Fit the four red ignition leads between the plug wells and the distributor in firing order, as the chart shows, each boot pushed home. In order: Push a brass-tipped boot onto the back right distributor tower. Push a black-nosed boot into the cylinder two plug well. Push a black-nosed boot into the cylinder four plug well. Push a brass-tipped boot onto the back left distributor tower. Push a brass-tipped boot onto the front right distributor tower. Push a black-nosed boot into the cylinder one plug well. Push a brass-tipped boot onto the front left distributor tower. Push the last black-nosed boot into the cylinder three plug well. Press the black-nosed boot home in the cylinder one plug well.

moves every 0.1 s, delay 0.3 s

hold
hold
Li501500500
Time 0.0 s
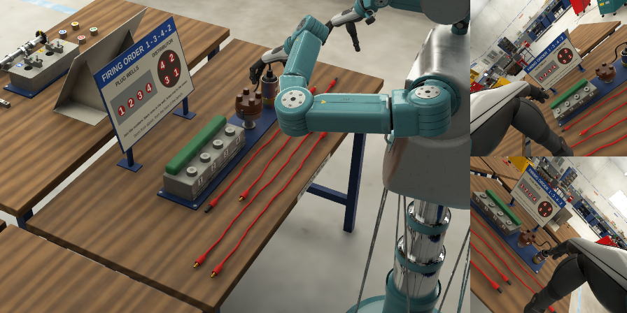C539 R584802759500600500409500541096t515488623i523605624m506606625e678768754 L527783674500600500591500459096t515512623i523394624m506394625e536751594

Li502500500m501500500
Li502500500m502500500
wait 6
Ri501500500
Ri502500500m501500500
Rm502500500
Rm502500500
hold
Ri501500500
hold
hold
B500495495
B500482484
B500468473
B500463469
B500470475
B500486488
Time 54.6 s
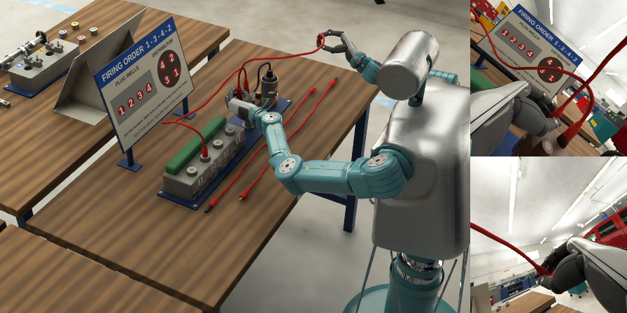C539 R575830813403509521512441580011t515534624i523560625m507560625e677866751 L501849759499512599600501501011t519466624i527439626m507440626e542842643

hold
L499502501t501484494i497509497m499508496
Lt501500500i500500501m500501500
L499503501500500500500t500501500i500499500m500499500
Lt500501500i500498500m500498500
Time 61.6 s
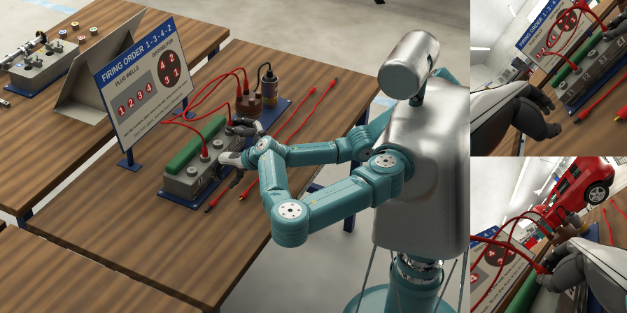C539 R495862729406507533533501594011t518534624i525561626m508561625e601861703 L491852648476597504585522452027t515474624i524432625m507432625e532811561

hold
hold
Rt504531486
hold
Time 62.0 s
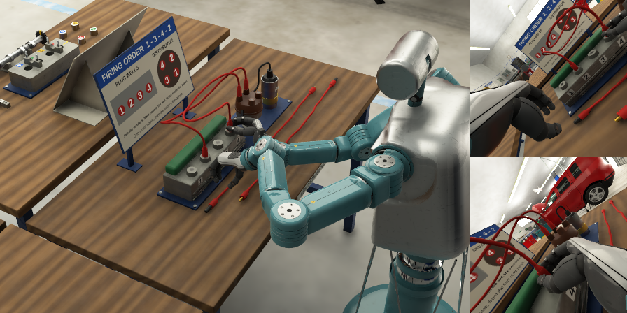C539 R495861729406510533533501594011t516534624i525560626m508560625e600861705 L490852648476597503585522452027t515474624i524432625m507432625e532811561

Rt502518494i498491497m498492497
R500499500t500502500i500499500m500499500 L500501501
R500500501t500499500i500501500m500501500e499499504 L499502502
Rt500499500i500502500m501502500e499499505 L499503502
Rt500499499i500502499m500502499 L498503502
Rt500499500i500503500m500503500 L498503502
R503500499t500494499i500507500m500506500 L498503503
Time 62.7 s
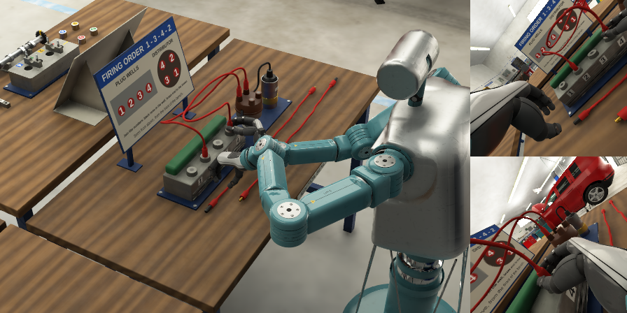C539 R495861729406509533533502594015t515531625i525561626m508561626e600861705 L490852648476597503585522452027t515474624i524432625m507432625e532811561

R509499497t500494500i500505500m499505500e506506506 L498503504
R517497494500500499500t500496500e510510512 L498504504
R524495490499500497500e513512515 L498505504
R531492489497499494500i499500500e516512521 L497505504
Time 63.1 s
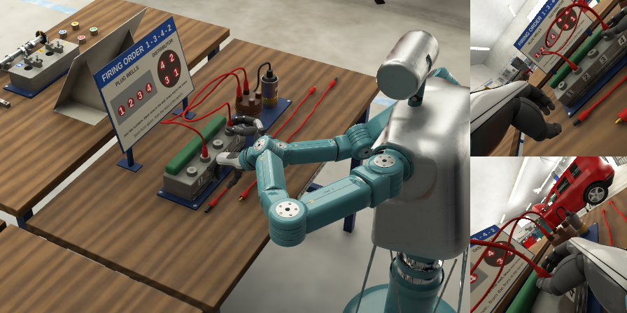C539 R496861729406509533533502594023t515528624i524566626m508566625e601861706 L489853649476597504585522452027t515474624i524432625m507432625e531812562

R537489493496497488500e516510530 L497505504
R539491505498494483500t500501500e519507540 L497505505
R534497524503490480500e525505549 L496506505
R529501539506486480500e532502554 L496506506
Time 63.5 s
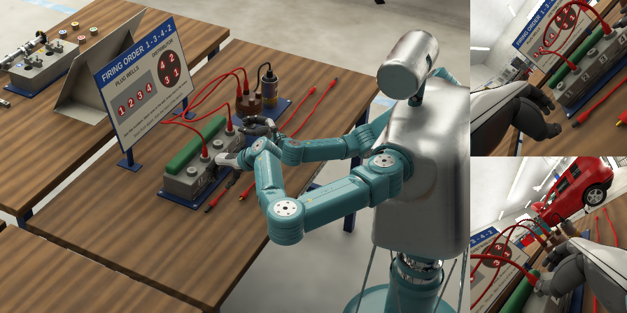C539 R508858725406516531532502595028t515525624i524568625m507568625e606866713 L488855651476597503585522452027t515474624i524432625m507432625e530812564

R527503546507485481500e538500551 L496506507
R526502547507485481500 L496506507
R526502546508485481500 L496507506
R525503546508485481500 L496507506
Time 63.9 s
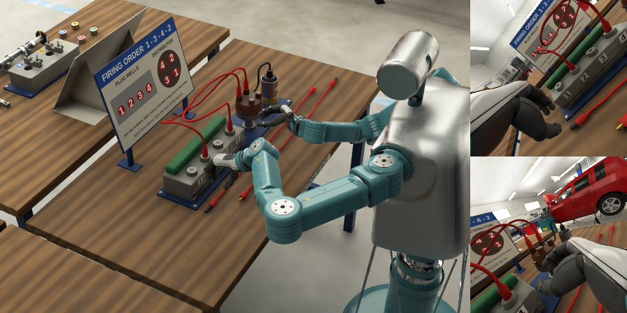C539 R522858736411542518515490598027t515526624i524568625m507568625e617868733 L486858653476597503585522452027t515474624i524432625m507432625e529813566

R525503546507485481500e539473547 L495507506
R525502546507484482500e539467545 L496506505
R524503546507484482500e538464538 L496506505
R524503545507485481500e534462531 L497506505
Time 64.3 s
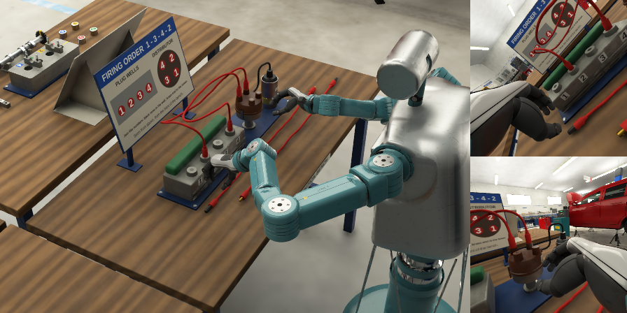C539 R533861756423564505488478597027t515526624i524568625m507568625e634864753 L485861656476597503585522452027t515474624i524432625m507432625e528815569

R524503545507485481500e531462526 L497505505
R524504545507485481500e527464520 L497505504
R524504545507485481500 L497505504
R524504545507485481500 L497504504
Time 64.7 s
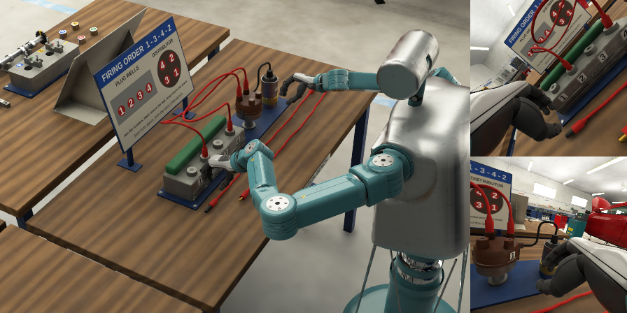C539 R544862775444583498460475588027t515526624i523568625m507568625e649849770 L483863658477597503585522452027t515474624i524432625m507432625e527816572

R524505544507485481500 L498504503
R524504544507485482500 L498503503
R523505542507485482500 L498503503
R521504538506486483500 L498502503
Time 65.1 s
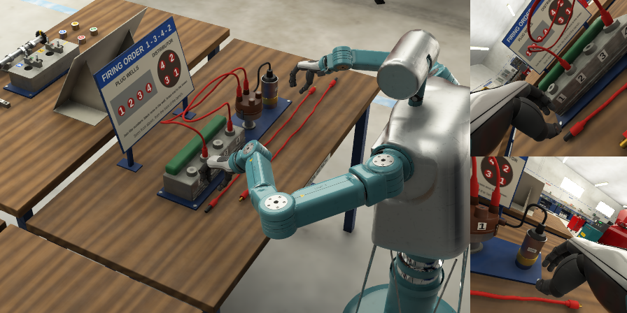C539 R556865795470595498435481574027t515526624i523568625m507568625e659835777 L482865660476597503585522452027t515474624i524432625m507432625e526817574

R518504533506488486500 L499502502
R514503526505491489500 L499502501
R510503517503493492500 L499502501
R505502510502496495500
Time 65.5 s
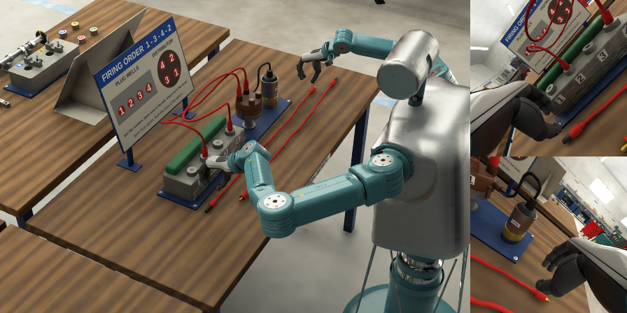C539 R566867812494600503418494557027t515526624i523568625m507568625e659828779 L481866661476597503585522452027t515474624i524432625m507432625e526817575

R502501504
hold
hold
R500500500
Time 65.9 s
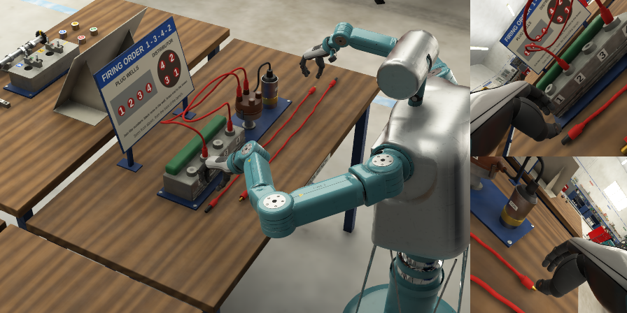C539 R570868819504600507413500549027t515526624i523568625m507568625e657827780 L481867662476597503585522452027t515474624i524432625m507432625e525818576

R500501501 L500503500
R500504501 L500509500
R500509500 L500517500
R500513500 L500524501
R500515500 L501527501
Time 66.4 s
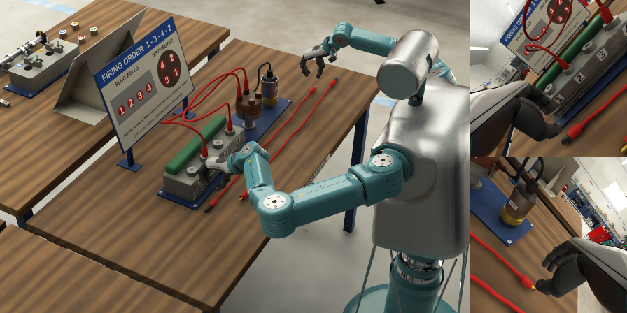C539 R570868820504600507413500549027t515526624i523568625m507568625e657827780 L481868662476597503585522452027t515474624i524432625m507432625e525818576

R501518500 L501524501
R501519500 L500519500500499501500
R500517500 L500517500
R500514500 L501514500500500498500
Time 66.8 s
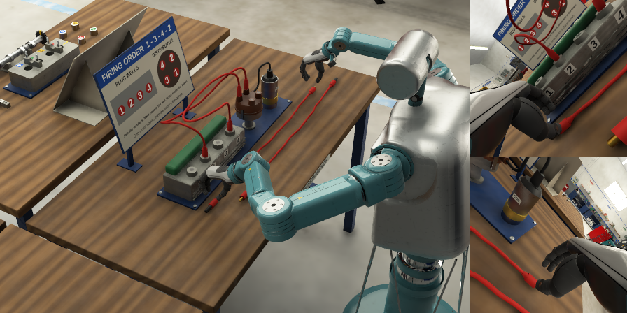C539 R570874820504600507413500549027t515526624i523568625m507568625e657829779 L481878662477597503585522452027t515474624i524432625m507432625e526822577

R501512500 L501508499498500495500e497496504
R500510500 L501504499495500492500
R500509500 L501504499493500489500
R500509500 L501503499494500489500
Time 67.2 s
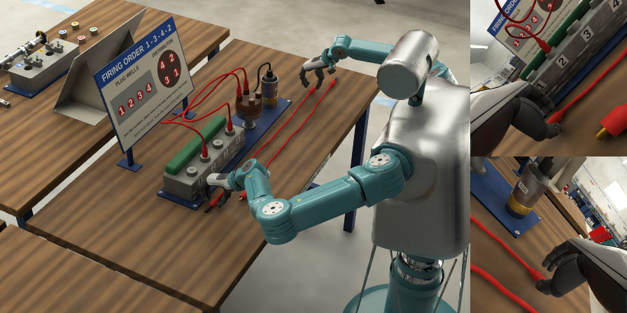C539 R570881820504600507413500549027t515526624i523568625m507568625e657831778 L481884662478598503585521452027t515474624i524432625m507432625e526826578

R500508500e499499500 L502502499495500491500t500503501
R499505500 L501502499497500494500t500504501
R500502500
Lt500501500i500501500
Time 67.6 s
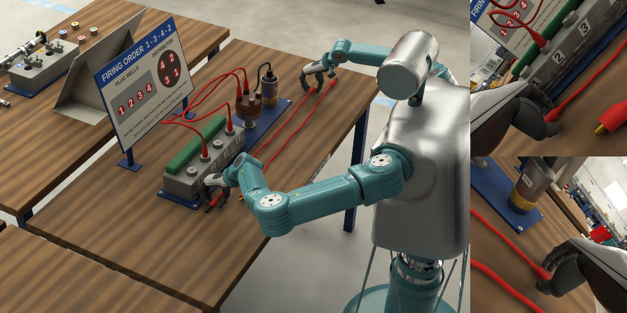C539 R571885820504600507413500549027t515526624i523568625m507568625e657833778 L482885661492600494587504451025t515472624i524432625m507432625e524823581

hold
Lt500499500
Rt500502500i501498500m500499500 Lt500498500i500502500m500502500
Rt500505500i500495500m500495500 Lt500495500i500505500m500505500
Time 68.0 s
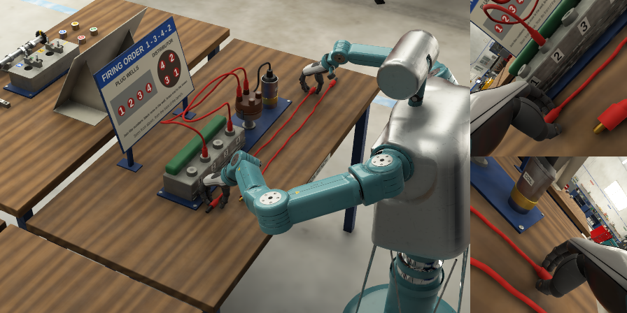C539 R570885820504600507413500550027t515526624i523568625m507568625e657832778 L482885661496600493587500451028t515475625i524431625m507432625e524822583

Rt500505500i500495500 Lt500495500
Rt500505500i500494500m500495500 Lt500495500i500506500m500505500
Rt500504500i500494500m500495500 Lt500496500i500506500m500505500
Rt500499500i500494500m500495500 Lt500495500i500506500m500505500
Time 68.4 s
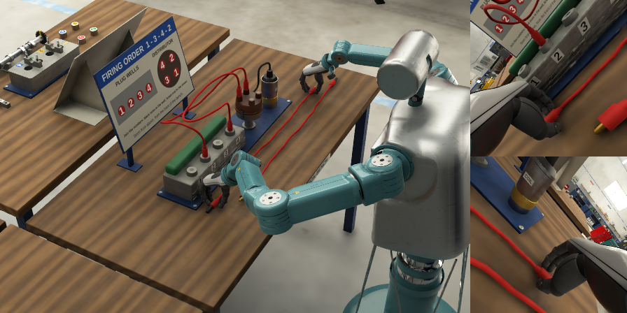C539 R570885820504600507413499550022t515529624i524565626m507565625e657832778 L482885661496600493587500451023t515472624i524433626m507435625e524822583

Ri500493500m499500500 Lt500500499i500507500m500501500
Rt501509497i499495498m500497498 Lt500500499
Rt502522493i498493496m499493496 Lt501490497i499505498m499505498
Rt503530489i497489495m499489495 Lt502479494i498509496m499510496
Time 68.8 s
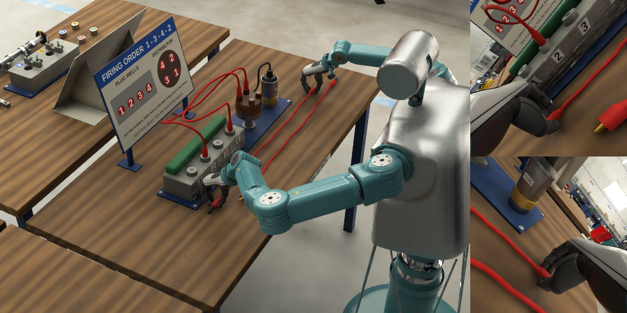C539 R570885820504600507413499550015t515530625i524560626m507561625e657832778 L482885661496600493587500451015t515468625i524438626m507439626e524822583

Ri498488495m499489495 Lt503471489i497513494m499514494
Ri498487495
Rt503526490m500488495 Li497514495
Li498514495m499513494
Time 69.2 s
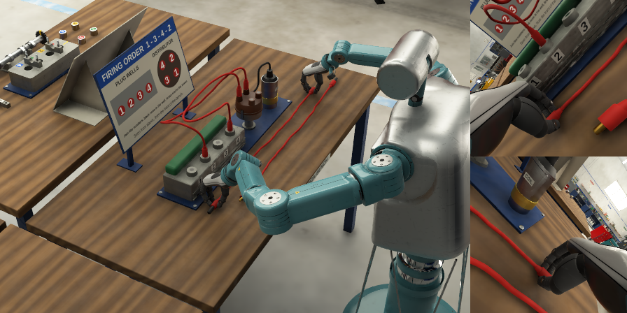C539 R570885819504600507413500549012t515533624i523560625m506560624e657832778 L482885661496600493587500451012t515467624i524439626m506440625e524822583

hold
L500501500
R500495500 L500496500
R499489500500501500500 L500490500
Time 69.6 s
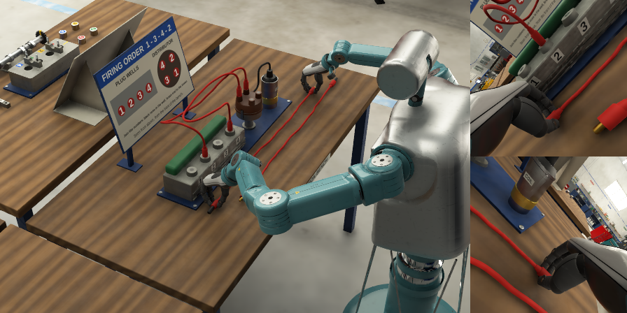C539 R570885820504600507413500550012t515533624i524560625m506560625e657832778 L482885661496600493587500451011t515466624i524439625m507440625e524822583

R497478495497505505500 L498479496506496500500
R496471488493509510500 L497471490513491499500
R495468483490512514500 L496468487517487499500
R493469482488514516500 L495469486519485498500
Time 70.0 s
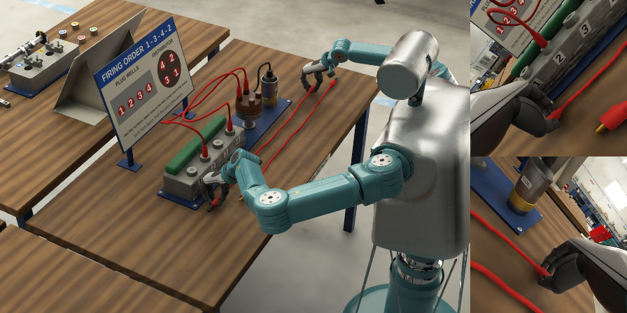C539 R570882819503600507414499551012t515533624i524560625m506560625e657832778 L482883661496600494587500452011t515466624i524440625m507440625e524821582

R493471481488515517500 L495471486520485498500
R493472481488515517500 L495471485521485498500
R494473480488514517500 L496473486521485498500
R493476480488514517500 L496476488520485499500
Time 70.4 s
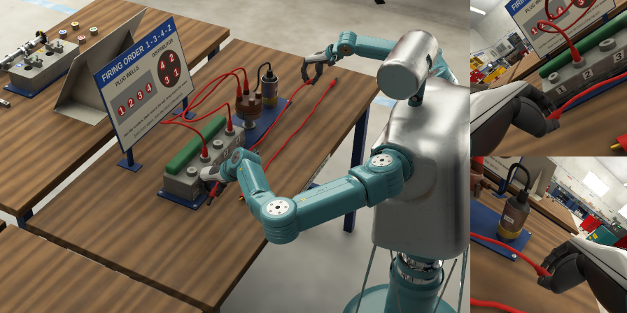C539 R567869812482598493426491567012t515533624i524560625m506560625e663829779 L481869656497598519595509471011t515466624i524440625m507440625e527819571

R493480482488515517500 L496480490520486499500
R493484482487515517500 L497484492521486498500e511497483
R492488482488515517500 L499489494521485498500
R492492483488514517500 L500492497520485498500
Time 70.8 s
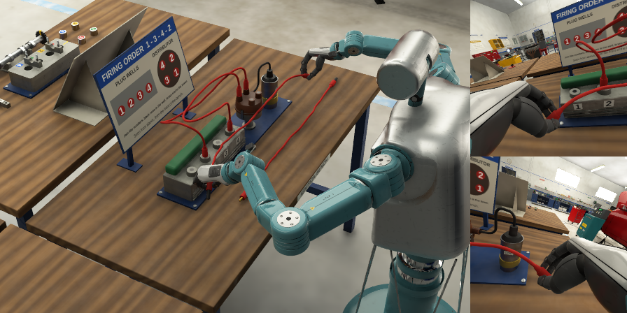C539 R563857803456588484445488583012t515533624i524560625m506560625e669827778 L479858652491588546599512496011t515466624i524440625m507440625e533818560

R492495483488514517500e502509497 L500494498520485498500
R492495483488515517500 L500495498521485499500
R491495482488515517500 L500496498521485499500
R491496482487515517500 L500495499521485498500
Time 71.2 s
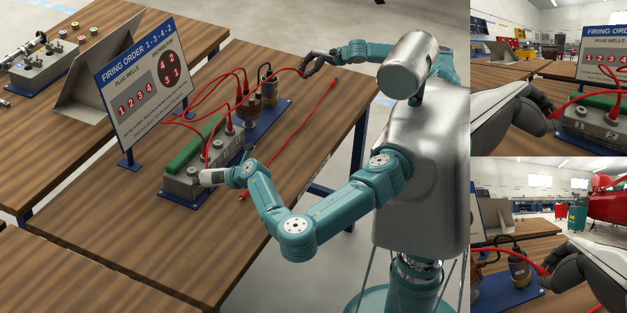C539 R559852795432571482467493594012t515533624i524560625m506560625e672829777 L478852650481571568598507521011t515466624i524440625m507440625e537818555

R488495479488514517500 L501496503520485498500
R485493474489514516500 L503497508519485498500
R480490467491510512500 L506500519514488499500
R474488462495505507500e458527486 L509503530508491501500
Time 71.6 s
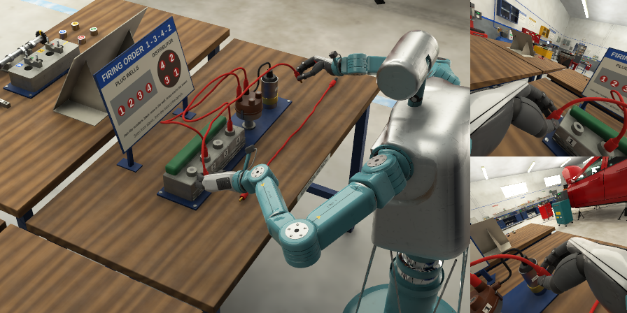C539 R554849788413548488489505599012t515533624i524560625m506560625e671837775 L477849650465548580590495542011t515466624i524440625m507440625e539821553

R470487460498501503500e452519486 L504504535504492504500e488535541
R468488460500500502500e451516484 L495506535503492506500e494542544
R465491468503502505500e453515480 L487506528503492508500e499539540
R462494479506505509500e457514477 L483504521504492510500e503532534
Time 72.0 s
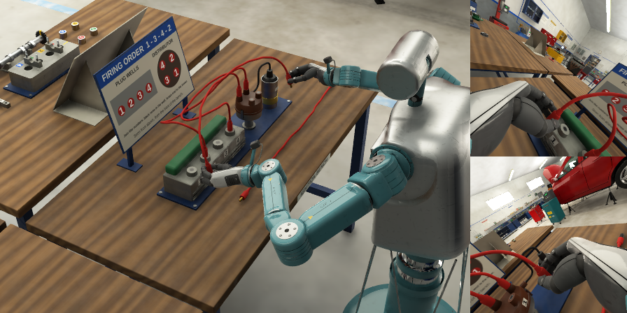C539 R545844773406534495500515599012t515533624i524560625m506560625e657852768 L479849660451533581583487555011t515466624i524440625m507440625e534829562

R464499494508509512500e465513476 L479504517505491511500e507531533
R467503506509511514500e473511477 L476504517506491512500e510531536
R474504510508509512500 L480504514505492511500e510524531
R483503508506507508500 L486503509503495508500e507515522
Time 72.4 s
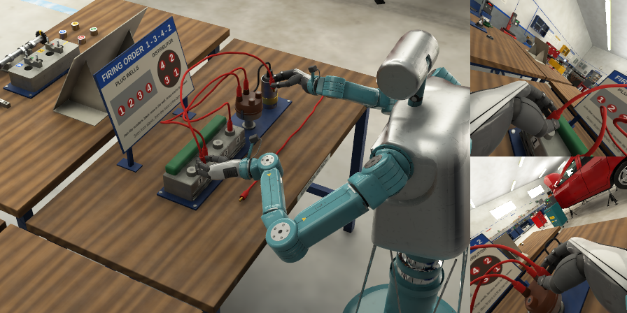C539 R529840761403525502504509599012t515533624i524560625m506560625e636859760 L473850671438522576577494564011t515466624i524440625m507440625e533845579

R492502504504504504500 L493501504501497504500t504474489m499514493
L498500501501499501500
hold
hold
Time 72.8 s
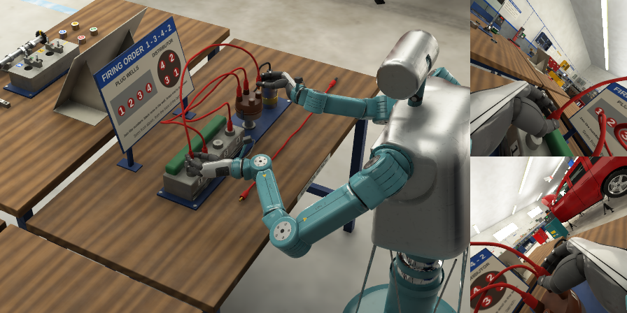C539 R519841765402510516516501599012t515533624i524560625m506560625e627862752 L465851676429509570570500571011t515466624i524440625m507440625e537855592

hold
hold
hold
hold
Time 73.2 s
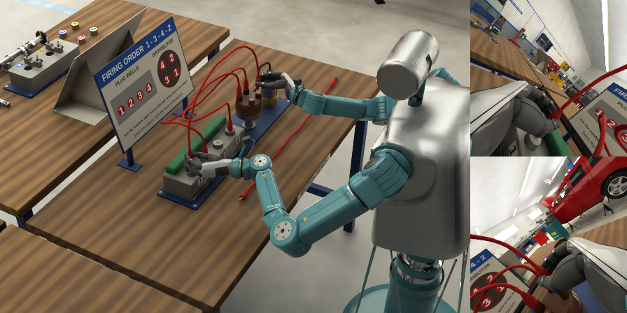C539 R519841765402509516516500599012t515533624i524560625m506560625e626862751 L464851676429509570570500572011t515466624i524440625m508440625e537856593

hold
hold
hold
hold
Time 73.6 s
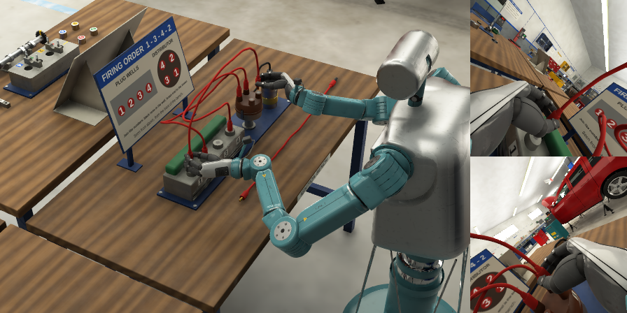C539 R519841765402509516516500599012t515533624i524560625m506560625e626862751 L464851676429509570570500571011t515466624i524440625m508440625e537856593

hold
hold
hold
hold
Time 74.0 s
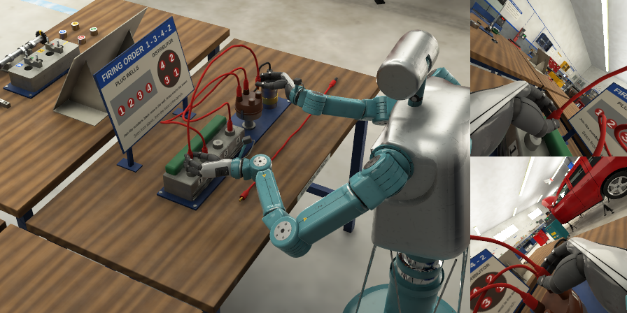C539 R519841766402509516516500599012t515533624i524560625m506560625e626862751 L464851676429509570570500571011t515466624i524440625m508440625e537856593

hold
R501502501498500501500 L501502501499500500500
R502504501497500501500 L502505502499500501500e505507503
R502506501498500500500 L502506502e508510504
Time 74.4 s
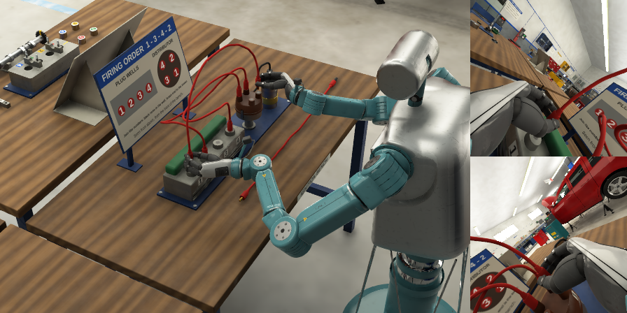C539 R519841766402509516516500599012t515533624i524560625m506560625e626862751 L464851676429509570570500571011t515466624i524440625m508440625e537856593

R501506500 L501506501e507508503
R500508500 L500507499e506507502
R500510500 L500509499e506507502
R500507500 L500506500e504505502
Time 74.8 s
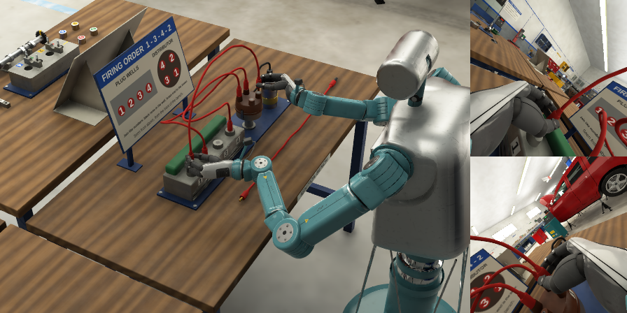C539 R520843766402509516516503599012t515533624i524560625m506560625e627863751 L465853676429509570570501571011t515466624i524440625m508440625e539858594

hold
hold
hold
hold
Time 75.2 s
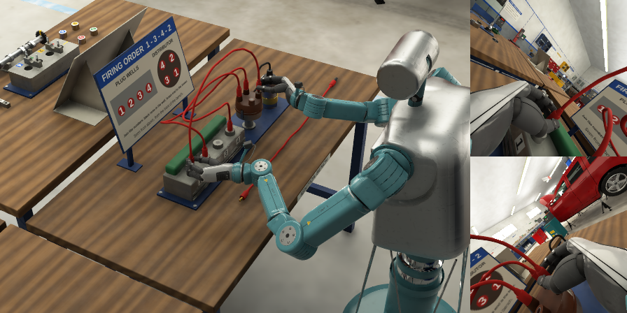C539 R520845766402509516516503599012t516533624i524560625m506560625e628864751 L465856676429509570570501571011t515466624i524440625m508440625e541860595

R499506500501500499500t503528487m499487493 L499504500t505471488i497514494m498516492
R499510500502500498500t503530486i498486495m499486493 L499509500500500499500t505470487i497515494e506506502
R500513500 L499512500t505469486e509509503
R500514500i497485494 L500515500m497516491e509509503
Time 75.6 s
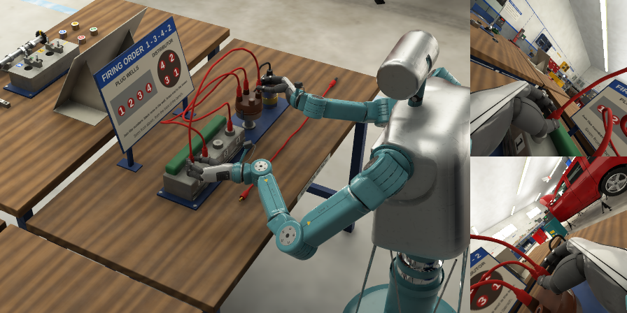C539 R520845766402509516516502599012t516533624i524560625m506560625e628864750 L465856676429509570570501571011t515466624i524440625m508440625e541861595

R499517500 L500515501e508509503
R499519500e503508493 L500518500e509509503
R499519500i496483494e503508493 L499522501e509509503
L499524501t501469486i496516494m500515493e509509503
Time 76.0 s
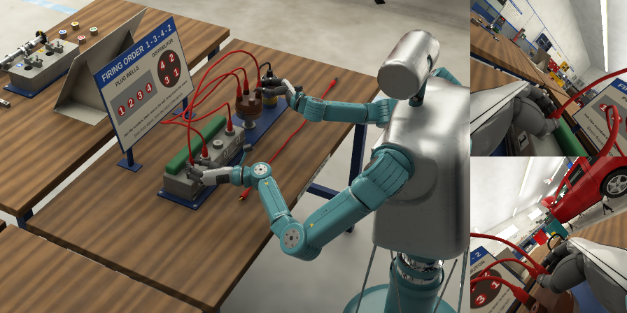C539 R520848766402508516516500599011t519534624i525561626m507560624e629864750 L465859676429508570570501571011t517466624i525440625m507440625e544863596

L499519501
hold
hold
L499513501
